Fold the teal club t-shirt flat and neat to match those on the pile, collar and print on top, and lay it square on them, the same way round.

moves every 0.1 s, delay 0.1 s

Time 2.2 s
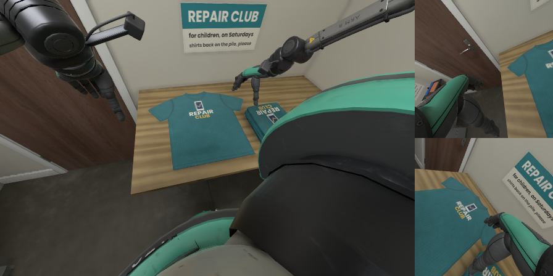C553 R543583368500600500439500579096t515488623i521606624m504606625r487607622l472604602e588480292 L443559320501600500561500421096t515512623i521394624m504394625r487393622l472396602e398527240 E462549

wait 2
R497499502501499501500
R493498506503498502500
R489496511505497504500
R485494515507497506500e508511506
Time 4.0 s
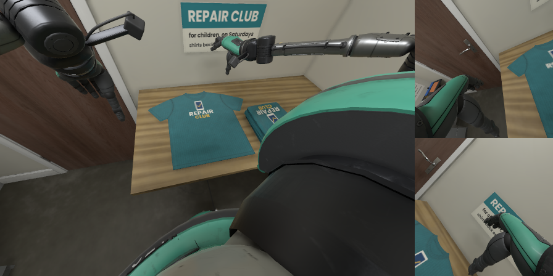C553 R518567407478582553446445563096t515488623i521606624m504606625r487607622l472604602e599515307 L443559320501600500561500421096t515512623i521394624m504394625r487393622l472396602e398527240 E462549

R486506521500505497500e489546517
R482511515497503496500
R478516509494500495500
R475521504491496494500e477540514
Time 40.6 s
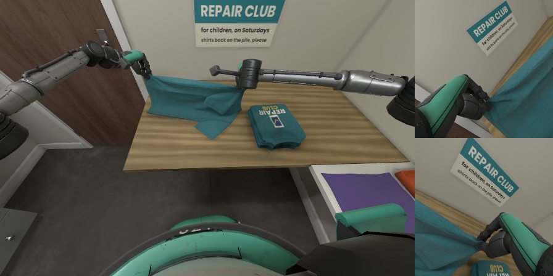C554 R536586380509593536522463590000t512535625i522548625m507552627r488547622l472549610e598533295 L435585400517593533458538418000t517465625i522449626m504450626r487453621l473451610e406542282 E491549

R498515491504500499500 L498515493503500498500e490508491
R498515488504500499500 L497514490504500498500
R498516485504500499500 L498515488504500498500
R498514486504500499500e501505499 L498514488504500498500
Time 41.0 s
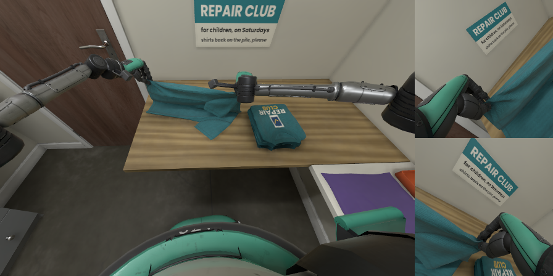C554 R536592376511591541521458588000t512535625i522548625m507552628r488547622l472549610e598536295 L434591397519591538459542419000t517465625i522449626m504450626r487453621l473451610e403545278 E491549

R498515486504500499500e501504499 L498515488503500498500
R498515487504500499500 L497515488503500498500
R497515486503500499500 L498514488503500498500
R497514487503500499500 L497514487503500499500
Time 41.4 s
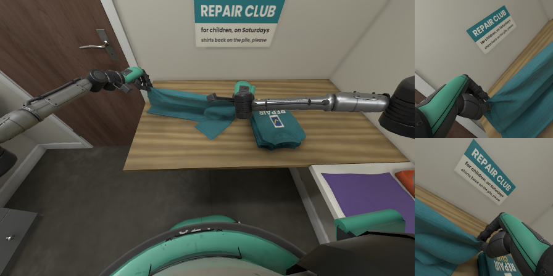C554 R535597371512588546521452585000t512535625i522549625m507552628r488547622l472549610e598538294 L434597392522588542460547421000t517465625i522449626m504450626r487453621l473451610e398550273 E491549

R498513487503500500500 L498513487503500499500
R498512487503500500500 L497511488503500499500
R498511488502500499500 L498511488503500499500
R498510489502500499500 L498510489502500499500
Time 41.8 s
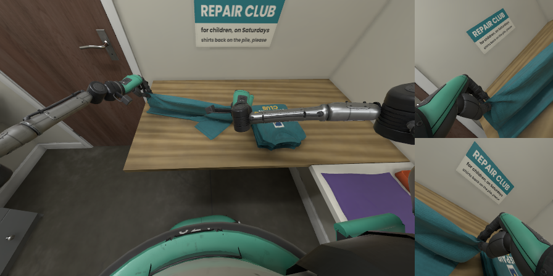C554 R534603366512586550521449583000t512535625i522549625m507552628r488547622l472549610e598542294 L433602388523586545461551423000t517465625i522449626m504450626r487453621l473451610e395555268 E491549

R499509490502500499500 L498509490502500499500
R499508490502500500500 L498507491502500499500
R499506492502500500500 L498505492502500499500
R499505493 L499504493
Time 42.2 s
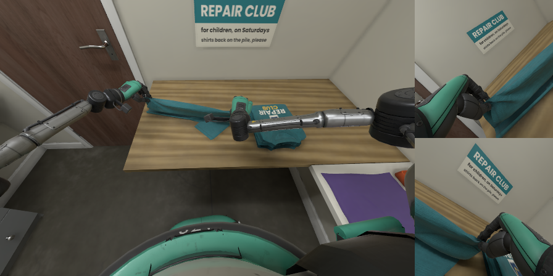C554 R533606362513584552520446582000t512535624i522549625m507552628r488547622l472549610e597544294 L432606384524585548462553425000t517465625i522449626m504450626r487453621l473451610e393559263 E491549

R499503496
hold
hold
L500500500
hold
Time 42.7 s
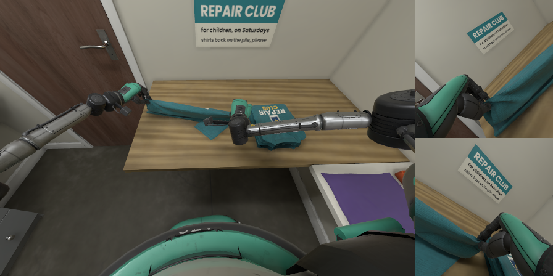C554 R533607361513584553520446582000t512535624i522549625m507552628r488547622l472549610e597545294 L432607383524584548462554425000t517465625i522449626m504450626r487453621l473451610e393560262 E491549

hold
hold
L500500500
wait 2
L500500499
R500502497501500500500 L500502497
R499504495e497500502 L499505495501500500500
R499507491 L498507492
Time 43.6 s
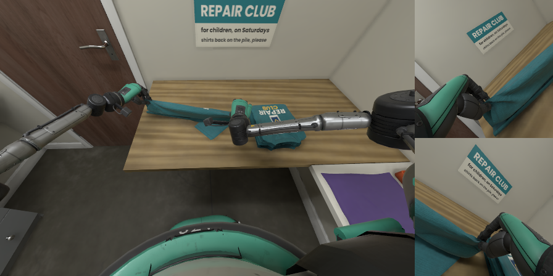C554 R533608360513584553520445581000t512535624i522549625m507552628r488547622l472549610e597546294 L432608382524584548462554425000t517465625i522449626m504450626r488453621l473451610e393560261 E491549

R498508490501500499500 L498508490501500499500
R498510488 L498509489501500499500
R497511487501500499500 L499511487501500499500
R497511485501500500500 L498512486502500499500
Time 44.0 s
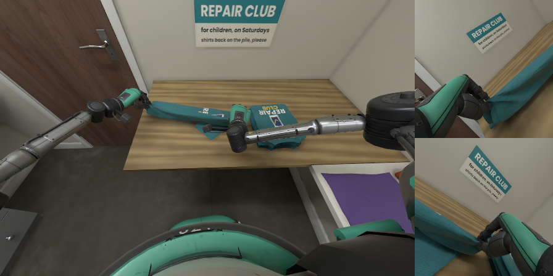C554 R532611356514583554520444581000t512535624i522549625m507552628r488547622l472549610e596547294 L431611378525583549463555426000t517465625i522449626m504450626r488453621l473451610e392564258 E491549

R497511484502500500500 L498512485
R497512483 L497512484
R497512483 L497511484501500500500
R497512483e495507501 L497512483
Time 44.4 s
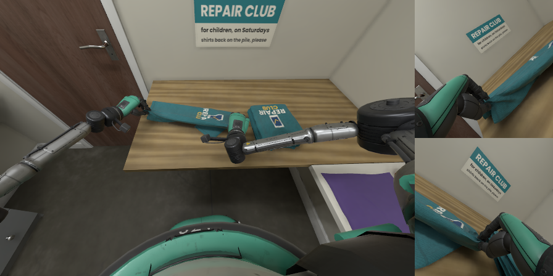C554 R531616350514582556519443580000t512535624i522549625m507552628r488547622l472549610e594551294 L430616372526582551463557426000t517465625i522449626m504450626r488453621l473451610e391568252 E491549

R497511484e495506501 L498511484
R497510484e495507500 L497510485
R497510485e496508499 L497509486
R498509486e496507499 L498508486
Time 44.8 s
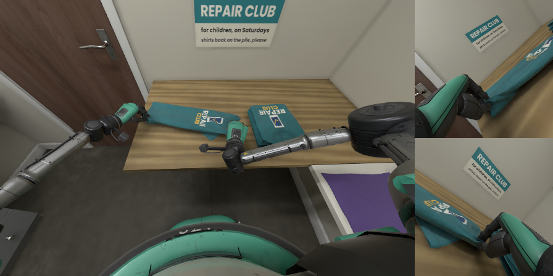C554 R529620344514582556519443580000t512535624i522549625m507552628r488547622l472549610e593554294 L429620366526582551463557427000t517465625i522449626m504450626r488453621l473451610e390571246 E491549

R498507488e497506499 L499507488
R498505489e497505500 L498505490
R499504491 L499505492
R499503495 L499502495
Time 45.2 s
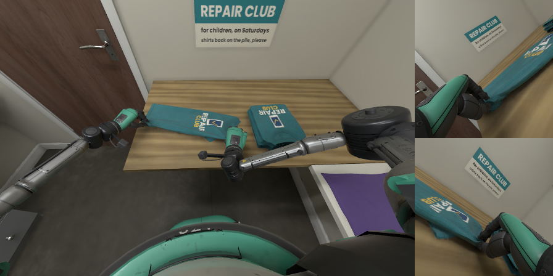C554 R529623339514582556519443579000t512535624i522549625m507552628r488547622l472549610e591556294 L428623361526582551463557427000t517465625i522449626m504450626r488453621l473451610e390573241 E491549

hold
hold
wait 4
R501497499 L500498500
R501495499 L500496500
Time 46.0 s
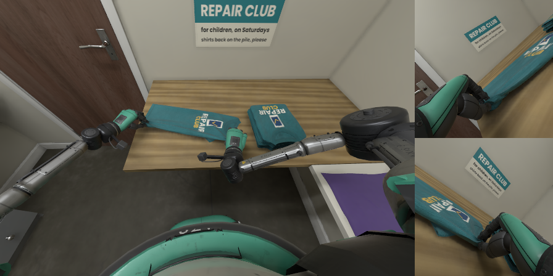C554 R528623338514582556519443580000t512535624i522549625m507552628r488547622l472549610e591557294 L428623360526582551463557427000t517465625i522449626m504450626r488453621l473451610e389573240 E491549

R500494499 L500493500
R500493499499500500500 L500492500499500501500
R500492499 L500491500
R500491499499500501500 L500491499498500501500
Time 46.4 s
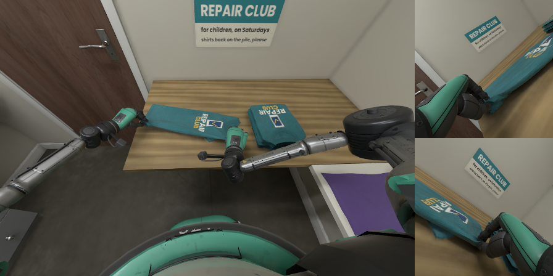C554 R528621338514582555519443580000t512535624i522549625m507552628r488547622l472549610e592556294 L428621360525582551463557426000t517465625i522449626m504450626r488453621l473451610e388571240 E491549

R500491498499500501500 L500492499
R500490497 L499491499
R499491495499500500500 L500492499499500500500
R499492494499500500500 L499492498
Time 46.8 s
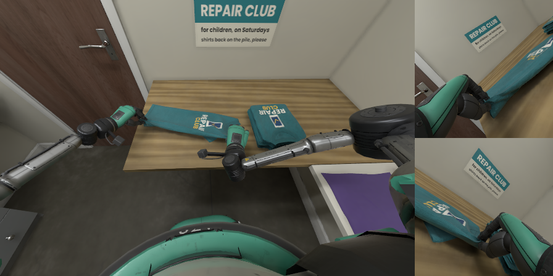C554 R528617337513583554520444581000t512535624i522549625m507552628r488547622l472549610e593554293 L428618360525583549463555426000t517465625i522449626m504450626r488453621l473451610e385566241 E491549

R499494493 L499493497498500500500e493485502
R499494492499500500500 L499494496e493486501
R499495491 L499493497499500501500
R499495491499500500500 L500496495
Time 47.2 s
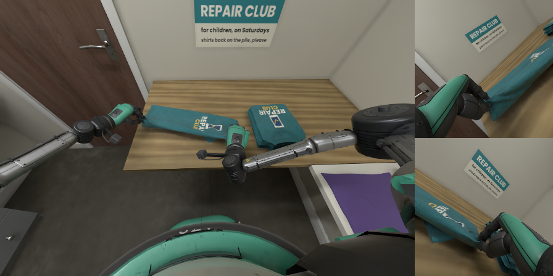C554 R528615334513584553520446582000t512535624i522549625m507552628r488547622l472549610e594554293 L427615359525584548463554425000t517465625i522449626m504450626r488453621l473451610e382561242 E491549

R499496492 L499496496
R499497494 L499497497
R499499496
hold
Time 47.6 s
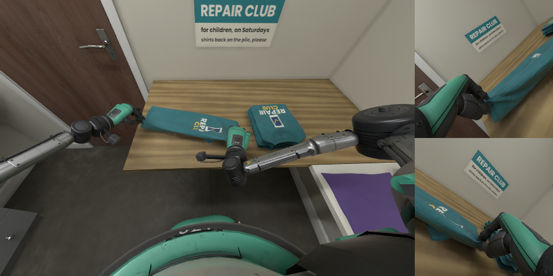C554 R527614331513584552520446582000t512535624i522549625m507552628r488547622l472549610e594554293 L427614358524585548462553424000t517465625i522449626m504450626r488453621l473451610e381559241 E491549

L500500500
hold
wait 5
R500502500e499498502 L501501500501500500500
R500504499 L501504500502500499500
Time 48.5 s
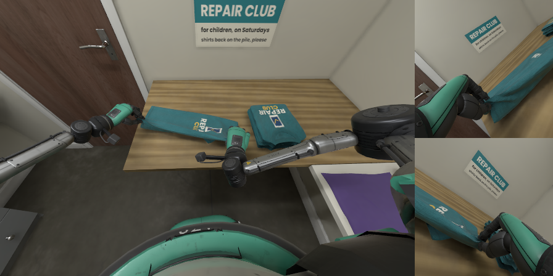C554 R527614331513584552520446582000t512535624i522549625m507552628r488547622l472549610e594554293 L427614358524585548462553424000t517465625i522449626m504450626r488453621l473451610e381559241 E491549

R500507499 L501507500503500498500
R500509498 L500509500504500498500
R500510497 L500510500505500498500
R499510496 L499511499505500498500
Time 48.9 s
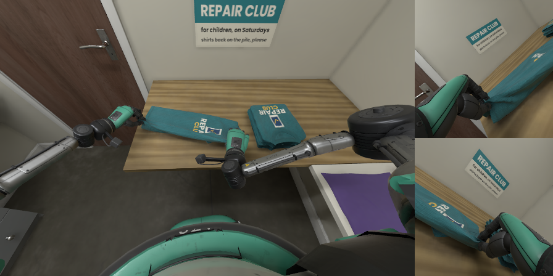C554 R527617330513584552520446582000t512535624i522549625m507552628r488547622l472549610e593555293 L427617358526582551463557427000t517465625i522449626m504450626r488453621l473451610e384565239 E491549

R499510495 L499511497
R499510495 L499510495
R499509494 L499508494501500500500
R499508494 L499508492
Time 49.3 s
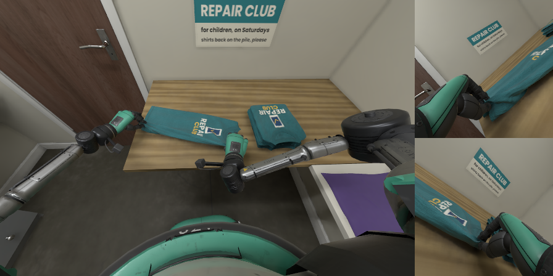C554 R527621329513584552520446582000t512535624i522549625m507552628r488547622l472549610e592557293 L427621356527580554464560429000t517465625i522449626m504450626r488453621l473451610e389574235 E491549

R500507495 L499506492501500500500
R500505496 L499504494501500500500
L500502496
hold
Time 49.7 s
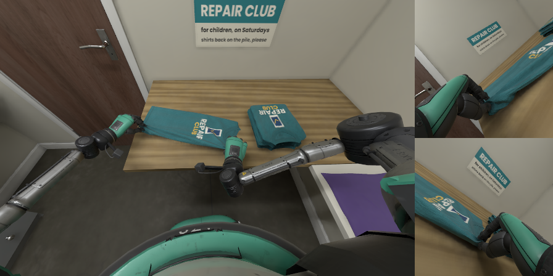C554 R526624327513584552520446582000t512535624i522549625m507552628r488547622l472549610e591559293 L426623354527579555465561430000t517465625i522449626m504450626r488453621l473451610e390577232 E491549

L500500500
hold
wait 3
Le507508497
L500499500e513514495
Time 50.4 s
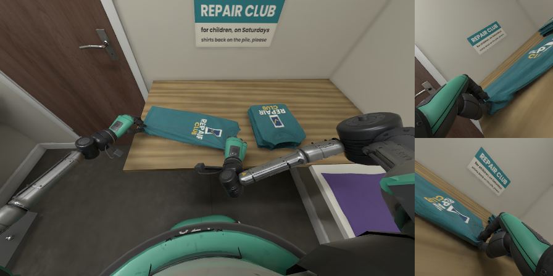C554 R526624327513584552520446582000t512535624i522549625m507552628r488547622l472549610e591560293 L426624354527579555464561430000t517465625i522449626m504450626r488453621l473451610e390577232 E491549

Le517518494
R500500499 L500499500e519519495
Le522520496
Le525520497
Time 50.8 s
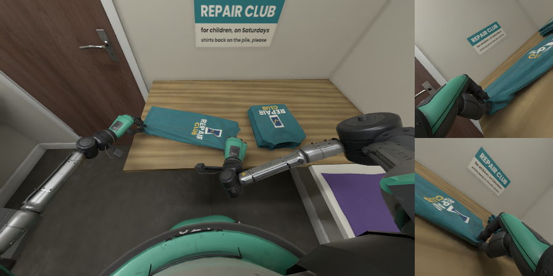C554 R526624327513584552520446582000t512535624i522549625m507552628r488547622l472549610e591560293 L426624354528579555465561429000t517465625i522449626m504450626r488453621l473451610e396584230 E491549

Rt506530487i498485493m498489493r500502500l500501500 Lt502471488i497518492m501508496r500499501l499499500e523518498
Rt504515495i499499499m497500497r500507500l498508501 Lt500486494i499504498m500496499r499489502l498492501
R500499499t503492500i500519502m497517498r499523501l498520501 L499498500t498507499i499485500m500479501r499478502l498479501
R500498499t503480501i501527501m498521499r499523500l500526500 L499497499t498519500i498475500m500477500r500475501l500477500
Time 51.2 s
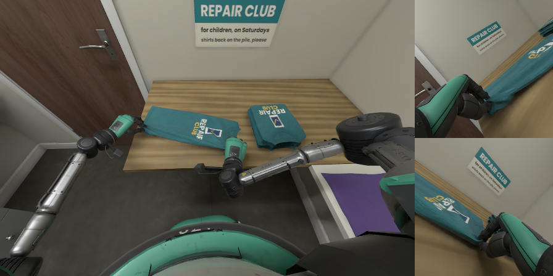C554 R526624327513584552520446582002t512537624i521552626m505555627r488551622l471554610e591560293 L427624353528579555465561429002t517464624i523447626m504446626r487447623l471446610e404590229 E491549

R500498499t503476501i500522499m500517499r500522499l501518499 Lt499523501i499478499m501482499r501485499l502479499
R500498499t501486500i500513498m500511499r501511499 L500499498t500515501i499486499m500490499r501493498
R500498499i500504499r501506500l501505499 Lt500505500i500496499r500495498l501494499
R500498499t500501500i500501500m500503500e498497502 L499498499i500499500m500498500
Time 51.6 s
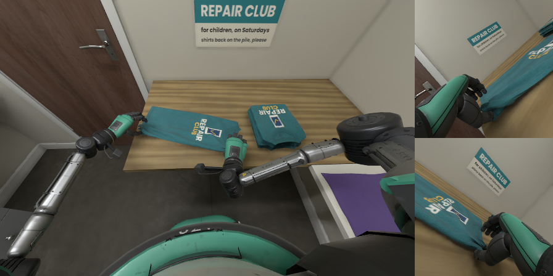C554 R526623326513584552520446582045t515516625i521577625m504575625r487576622l472575610e591560293 L426623353528579555465561429045t515484625i521423625m504424625r488427622l472422610e404590228 E491549

Rt500501500r500501500 Lt500499500
R499498499 L500498499
R499497497500499500500l500501500 L499497497
R499494494498498501500 L497492492
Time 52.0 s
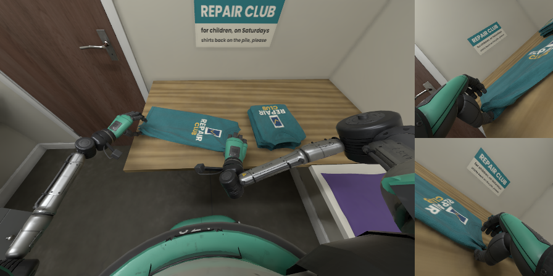C554 R526623326513584552520446582046t515517625i521577626m504577625r488577622l472579609e590559293 L426623353528579555465561429046t515484625i521423625m504423625r487423621l473420609e404590228 E491549

R499490492496496501500 L494488487
R498487490494495501500 L494485485
R498485491494493501500 L495483487499499500500
R500483495493492500500 L499482491496496501500
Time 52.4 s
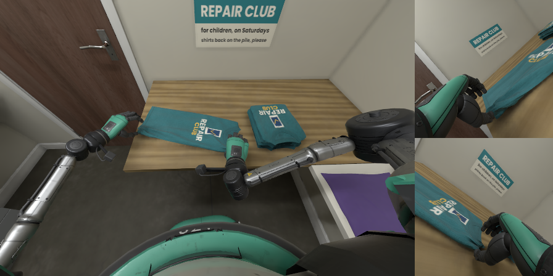C554 R525619322509587548516451586045t515517625i521577626m504577625r488577622l472579609e593557292 L424618348527579555465561429045t515483625i521423625m504423625r487423621l473420609e400588224 E491549

R502482500493490500500 L502482494493493502500
R502481503493488499500 L505480496492491502500
R503481505493487499500e525471488 L506478496492491501500
R504479507493487499500 L507477497492490501500
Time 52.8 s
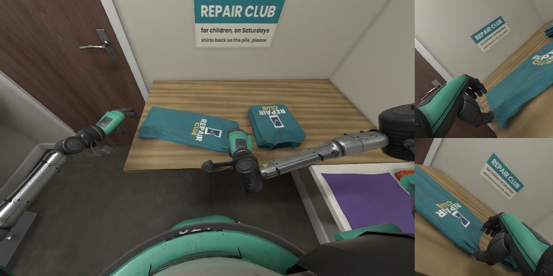C554 R525612322503592540503460592045t515517625i521577626m504577625r488577622l472579609e602549289 L424611346520584550471554421045t515483625i521423625m504423625r487423621l473420609e392580221 E491549

R505479510493486499500 L505478498492489502500
R507479514492486498500 L505478500492488502500
R508480518493486498500 L506480501492489502500
R509481521493487499500 L507482502491489502500
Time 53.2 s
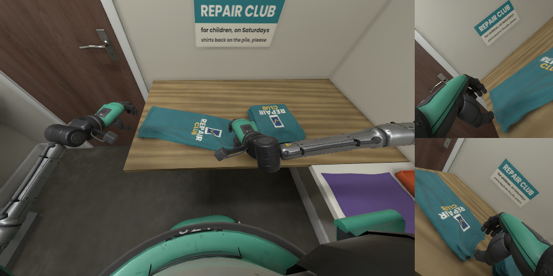C554 R527604326498595530484470594045t515517625i521577626m504577625r488577622l472579609e612538282 L426602345512590543482544412045t515483625i521423625m504423625r487423621l473420609e396585222 E491549

R509482524493487499500 L509484503492490502500
R510483527493488499500 L510486504492490502500
R510485528494489499500 L510488505493491502500
R511487529495490500500 L510491505494492502500
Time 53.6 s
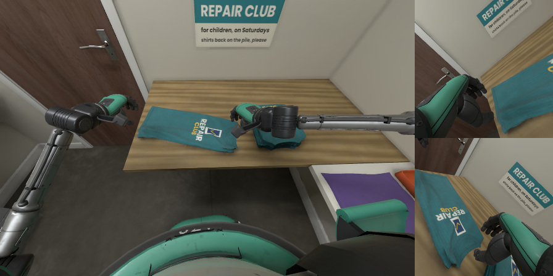C554 R531597336495598520468480592045t515517625i521577626m504577625r488577622l472579609e618532273 L429596346504594533494533406045t515483625i521423625m504423625r487423621l473420609e402588230 E491549

R510489527496492500500 L510492505495494501500
R509491524497493500500 L509494505496495501500
R506493518497495499500 L507495504497496501500
R503496511
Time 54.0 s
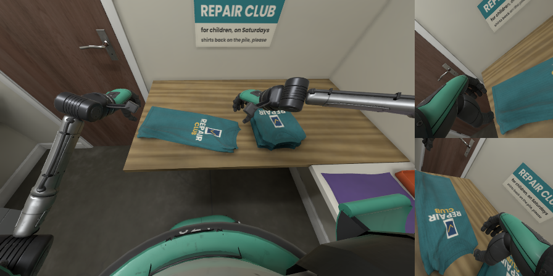C554 R535593346494599514457485589045t515517625i521577626m504577625r488577622l472579609e618529272 L433593347500596527501527404045t515483625i521423625m504423625r487423621l473420609e405589238 E491549

hold
hold
hold
hold
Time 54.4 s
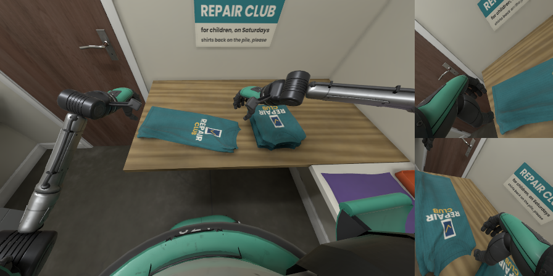C554 R535593348494599513456486589045t515517625i521577626m504577625r488577622l472579609e618528273 L434593348499597526502526404045t515483625i521423625m504423625r487423621l473420609e407589240 E491549

hold
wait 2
B502498502
B508492509
R501501500 B518484520
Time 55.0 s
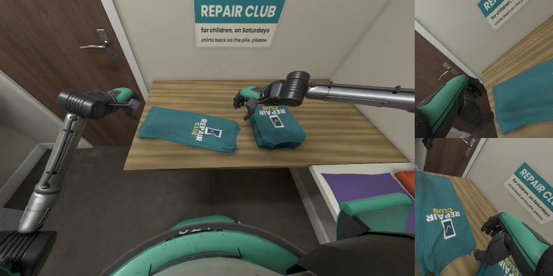C554 R535593348494599513456486589045t515517625i521577626m504577625r488577622l472579609e618528273 L434593348499596526502526404045t515483625i521423625m504423625r487423621l473420609e407589240 E491549

L502501503499500500500 B528476530
B534471536
B534471536
B528475531
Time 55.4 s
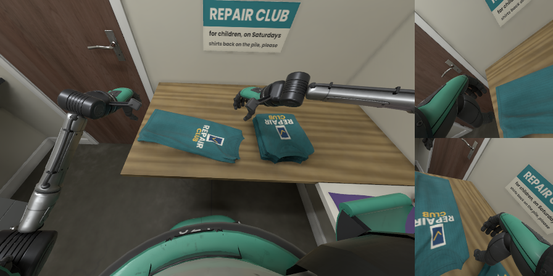C554 R535593347494599513456486589045t515517625i521577626m504577625r488577622l472579609e617528269 L434593348499597526502526403045t515483625i521423625m504423625r487423621l473420609e405589239 E491549

B519483522
L497498495
hold
hold
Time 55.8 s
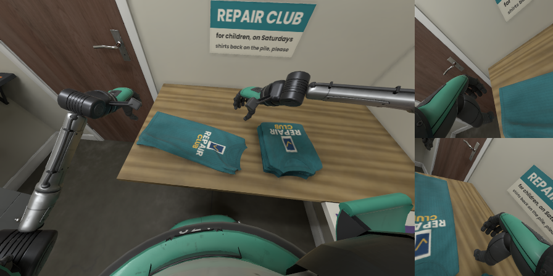C554 R535593347494599512456486589045t515517625i521577626m504577625r488577622l472579609e617528272 L434593347499597525502525403045t515483625i521423625m504423625r487423621l473420609e406589239 E491549

hold
hold
hold
hold
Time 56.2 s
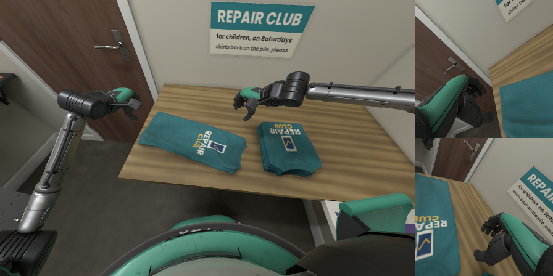C554 R535593347494599513456486589045t515517625i521577626m504577625r488577622l472579609e618528273 L434593348499597526502526403045t515483625i521423625m504423625r487423621l473420609e406589240 E491549

hold
hold
hold
R499500501t500501500i500499500r500499500l500499500 L502500499t500499500m500501500l500501500
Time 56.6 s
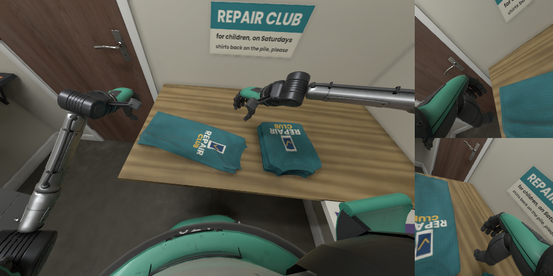C554 R535593347494599513456486589045t515517625i521577626m504577625r488577622l472579609e618528273 L434593348500597526502526403045t515483625i521423625m504423625r487423621l473420609e407589240 E491549

R494500503499498500500t500503500i500498500r500497500l500498500 L508500495500498499500t500497500i500501500r500502500l500503500
R488500505499495500500t500509499i500495500m500498500 L515500490499496499500t500491499i500504500m500502500
R482500507499493500500t500502500i500498500m500499500 L521501486499494498500t500498500i500501500m500501500
R480501508499492500500t500508499i500495499m500497500 L525501484498493498500t500492499i500504500m500503500
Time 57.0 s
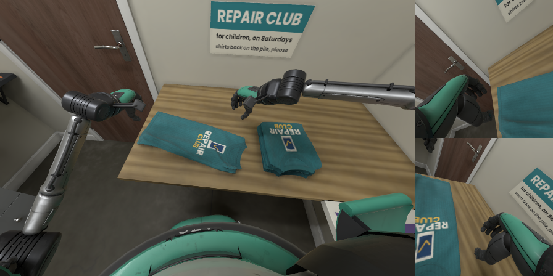C554 R532593349494599511453487587038t515522624i521574626m504576625r488575622l472578609e616528275 L438593345500597525506525403038t515478624i521426625m504424625r487425621l472423609e408590240 E491549

R477501509498492501500t500497500i500501500m500499500 L529502482498492497500t500503500i500499500m500501500
R475502510498491501500m500499500 L531502481498491498500i500499500
R473503511498489501500 L533504480498490497500i500499500
R473504511498488500500 L533505479498490497500
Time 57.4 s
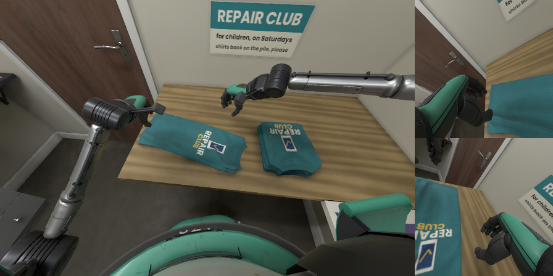C554 R523594352492599508443489581039t515521624i521574625m504574625r488575622l472578609e611527283 L449594338500597523518523404039t515479624i521425625m504426625r487425621l472423609e415594239 E491549

R472505511498487500500e476495523 L534507479498489496500
R472506511497487501500 L533507480497488496500
R472507510497486501500 L532509482497487496500
R474510509497486501500 L530510483497487496500
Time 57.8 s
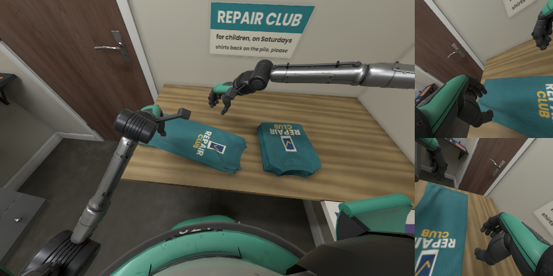C554 R512597357490599502429492570040t515520624i521574626m504574625r488575622l472578609e602526292 L463596330502598520534518408040t515480624i521426625m504426625r487425621l472423609e425598238 E491549

R475510509498486500500 L528511485497487496500
R476511508498485501500 L525511487497487496500
R478511506497485501500 L521512489497487496500
R481512504497485501500 L518513491497487496500
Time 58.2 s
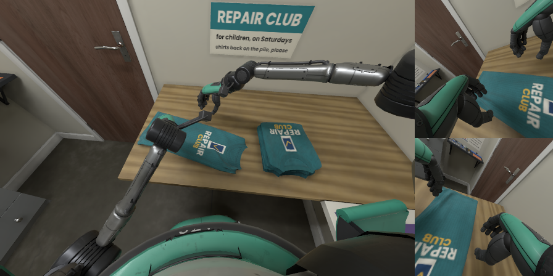C554 R501601360490599496416493554040t515520624i521574626m504574625r488575622l472578609e592530300 L473601323504598517551513415040t515480624i521426625m504426625r487425621l472423609e436600238 E491549

R484512503497485500500 L513513494497487496500e518502501
R486513501498485500500 L509513496497487496500
R488513500498487501500 L504513498498488497500
R490512498498489501500 L502513499499489497500
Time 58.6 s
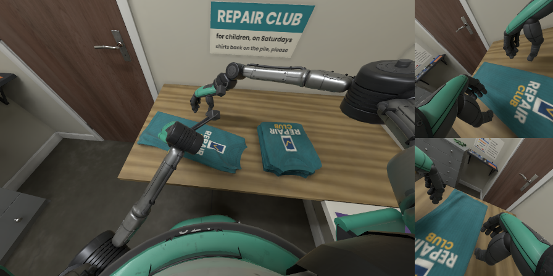C554 R495606361491599490407495536040t515520624i521574626m504574625r488575622l472578609e583538303 L478605321506599514566506425040t515480624i521426625m504426625r487425621l472423609e444601237 E491549

R492513498498490500500 L500514501500491498500
R493515497499491500500 L499515502500492499500
R495516498499493500500e486508503 L499515504501493499500
R496516498499494500500 L499515504501493499500
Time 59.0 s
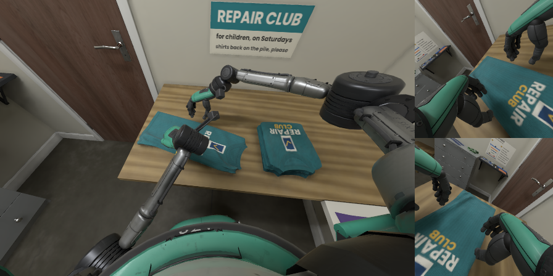C554 R492611359492599486403495523040t515520624i521574626m504574625r488575622l472578609e576543305 L479611321506599514575505434040t515480624i521426625m504426625r487425621l472423609e447601236 E491549

R497514498499494500500 L498514505501494499500
R498513497499494500500 L498513505501495499500
R498511498500495500500 L498511505501495499500
R499509499500497500500 L498509505500496500500
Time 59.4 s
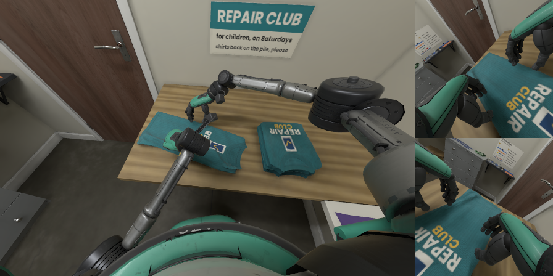C554 R491617359493598484401495515040t515520624i521574626m504574625r488575622l472578609e572547306 L478617323507598516580504441040t515480624i521426625m504426625r487425621l472423609e449601235 E491549

R499505499500498500500 L499505503500498500500
R500502499
L500500500
hold
hold
